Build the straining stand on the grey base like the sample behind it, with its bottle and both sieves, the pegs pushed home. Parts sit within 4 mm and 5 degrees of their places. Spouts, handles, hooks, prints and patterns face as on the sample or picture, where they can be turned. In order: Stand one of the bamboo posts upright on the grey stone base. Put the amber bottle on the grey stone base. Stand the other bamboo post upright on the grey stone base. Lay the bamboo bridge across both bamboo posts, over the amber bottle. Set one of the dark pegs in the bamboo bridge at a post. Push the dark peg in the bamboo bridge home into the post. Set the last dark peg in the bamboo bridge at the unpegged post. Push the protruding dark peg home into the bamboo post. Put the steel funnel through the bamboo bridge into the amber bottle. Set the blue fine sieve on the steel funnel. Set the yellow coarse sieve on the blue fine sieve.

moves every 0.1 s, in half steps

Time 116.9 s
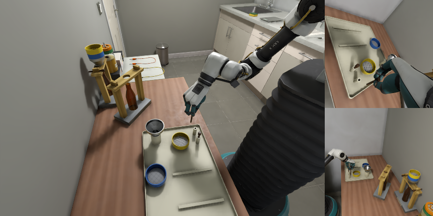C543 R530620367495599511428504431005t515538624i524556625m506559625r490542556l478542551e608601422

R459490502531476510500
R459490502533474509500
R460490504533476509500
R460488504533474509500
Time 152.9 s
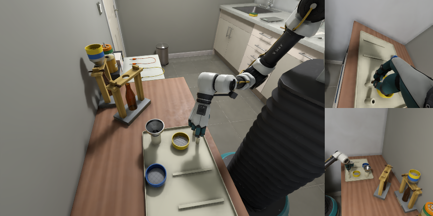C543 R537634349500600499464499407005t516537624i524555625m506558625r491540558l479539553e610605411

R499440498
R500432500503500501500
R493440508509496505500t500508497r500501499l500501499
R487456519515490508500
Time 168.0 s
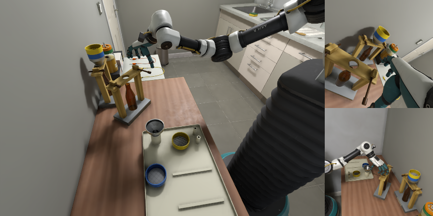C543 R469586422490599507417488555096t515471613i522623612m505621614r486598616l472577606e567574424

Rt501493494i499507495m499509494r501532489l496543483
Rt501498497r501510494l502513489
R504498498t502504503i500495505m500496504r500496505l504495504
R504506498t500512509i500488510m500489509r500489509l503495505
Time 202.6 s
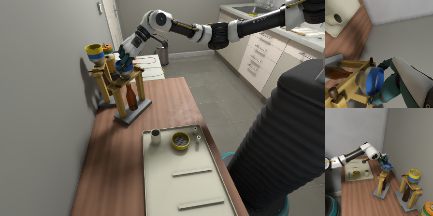C543 R453582407435575512480499402086t514495624i523597627m507595626r490543556l478542551e564562433

Rt501492498i500507498r500498504l501497503
Ri500506498m500509499r500499503l501498505
Rr500499506
Ri500505498l500500502
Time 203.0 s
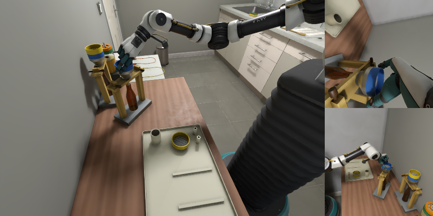C543 R453582407435575512480499402096t515489623i523601626m507607625r490541562l479539556e564562433

Rt500499500r500499505l500501503
Rr500500502
Rr500500502l500500503
Ri501505498
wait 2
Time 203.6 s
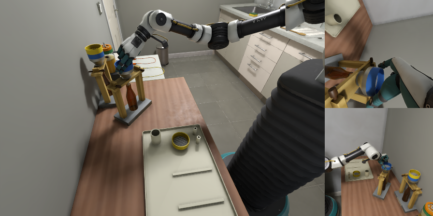C543 R453582407435575512480499402096t515488623i524601626m507607625r490540566l478539559e564562433

hold
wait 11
R516482497
R532466494
R552458489504498498500
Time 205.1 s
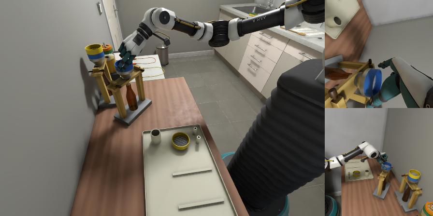C543 R456578406435575512480499402096t515488623i524602626m507607625r490540566l478539559e566561436

R567466477507496497500
R575498458510492493500
R576532440510488493500
R570560432507486492500
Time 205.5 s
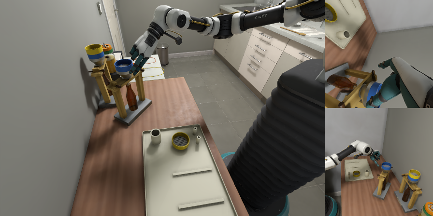C543 R471580398437576513486506401096t515488623i524602626m507607625r490540566l478539559e572556447

R563570433505486496500
R559574433503486496500
R560572434501486497500
R563572437499488498500
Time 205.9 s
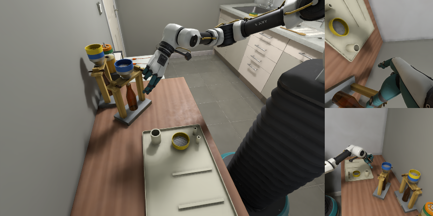C543 R482595385438578509496508400096t515488623i524602626m507607625r490540566l478539559e577566446

R564572439498488501500
R568572442498488501500
R568570442498488501500
R572572442496488502500
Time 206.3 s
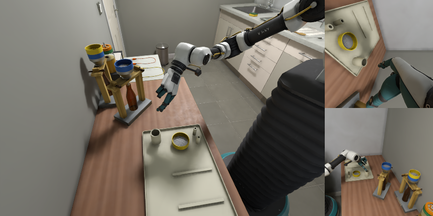C543 R496610373437577503504507400096t515488623i524602626m507607625r490540566l478539559e586579441

R573570444496490500500
R576568446496490500500
R576566446495490503500
R577566448495492503500
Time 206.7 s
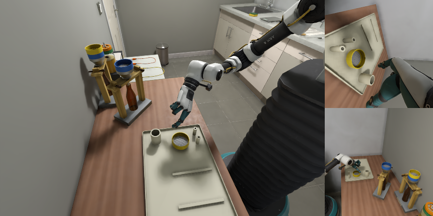C543 R510624362436576496510503401096t515488623i524602626m507607625r490540566l478539559e600593433

R577564448495492503500
R573558453496492502500
R562550458496494502500
R548538466
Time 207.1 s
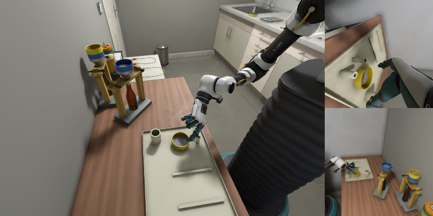C543 R524635353435575491514501401096t515488623i524602626m507607625r490540566l478539559e616602422

R534526478498498501500
R518514487
hold
hold
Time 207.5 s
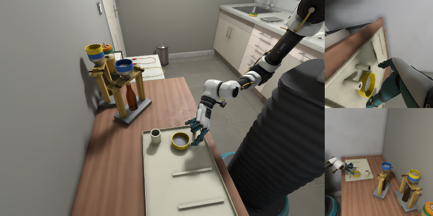C543 R527638351435575490515500401096t515488623i524602626m507607625r490540566l478539559e622604417

hold
hold
hold
hold
R499498498
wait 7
R489512494
R477526493499500498500
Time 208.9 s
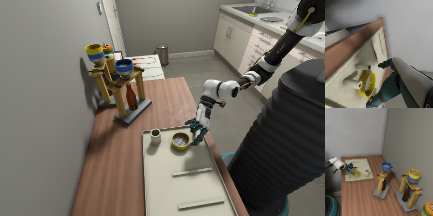C543 R526639351435575490515500401096t515488623i524602626m507607625r490540566l478539559e621604417

R467534491
R468532493
R472528493
R478524495
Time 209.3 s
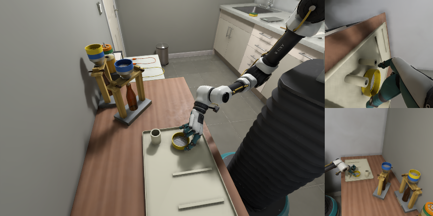C543 R520646350435576490515500401096t515488623i524602626m507607625r490540566l478539559e616605413

R482518495
R488516497
R494508496
hold
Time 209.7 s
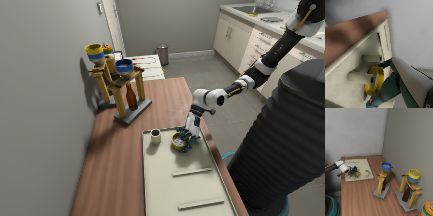C543 R517650349435576490515500401096t515488623i524602626m507607625r490540566l478539559e614605411

hold
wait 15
Rt500505501i500501500m500497500
Rt500509502i500498500m500494501
Rt500509501m500494500
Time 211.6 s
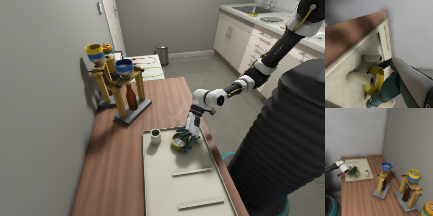C543 R517650349435576490515500401095t515492624i524601626m506604625r490540566l478539559e614605411

Rt500506500i500497499m500495500
Rt500504500i500497500m500495500
Rt500505500i500496500m500495500
Rt500506500i500495500m500495500
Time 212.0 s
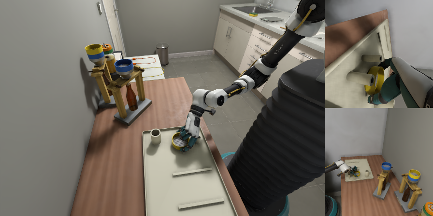C543 R517650349435576490515500401083t515499624i523597626m506597625r490540566l478539559e614605411

Rm500495500
Rt500499500i500501500m500499500
Rt500506501i500498501m500498500
Rt500514501i500495501m500495500r500500497l501500498
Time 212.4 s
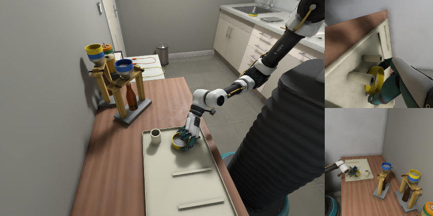C543 R517650349435576490515500401080t515500624i524596626m506595625r490540566l478539559e614605411

Rt501519500i500491501m500492500
Rr500500497l501501497
Rr500500497
Ri499491501m500491500r500500497l500500498
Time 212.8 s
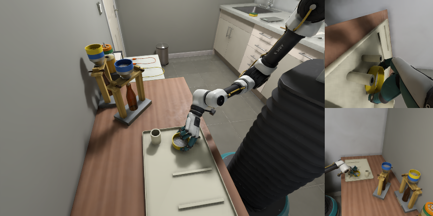C543 R517650349435576490515499401077t515503624i524595626m506595625r490540562l479540556e614605411

Rr500500497l500500498
hold
Rt500516500m500492500r500501497l500501498
R499492498
R499476498
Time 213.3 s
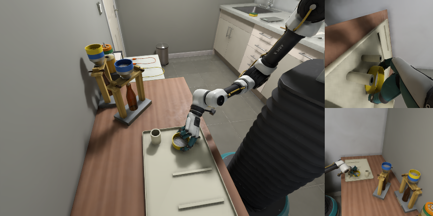C543 R517649349435576490515499401077t515503624i524595626m506595625r490541558l479541553e614605411

R497456499r499501498l500501498
R491436504
R476420511
R458410518500502500500r500501499
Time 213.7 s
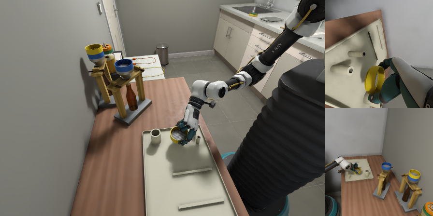C543 R514636351435576490515500401077t515503624i524595626m506595625r490542556l478542551e610603415

R444408522502504499500
R437408525502506499500
R435408526500506500500
R432408530500506500500
